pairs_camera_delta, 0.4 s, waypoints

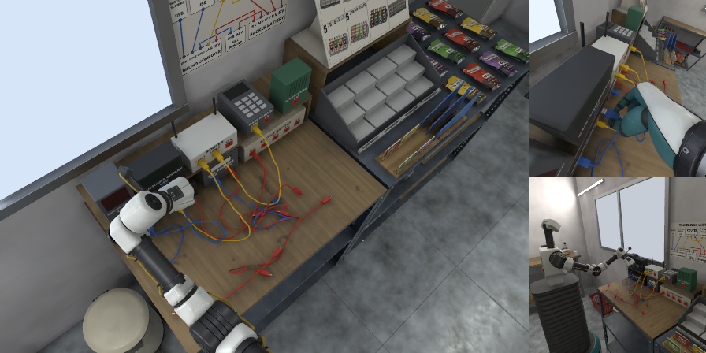R -251 50 1075, -28 22 93, 76 -54 36, 5, tips 17 33 124, 16 60 125, 7 46 62, -10 43 56, -22 42 51. Base. Camera 1967, 5 -50 -86

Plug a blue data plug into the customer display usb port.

position x=-7 y=-5 z=+4 rotation rx=-1.4 ry=+2.5 rz=-1.5 grip=-5 thumb thumb_x=+1 thumb_y=+12 thumb_z=-4 index index_x=+2 index_y=-12 index_z=-4 middle middle_x=+0 middle_y=+0 middle_z=+0 ring ring_x=+0 ring_y=+0 ring_z=+0 little little_x=+1 little_y=-1 little_z=+1 | base forward=+1 left=+1 turn_left=+0.0
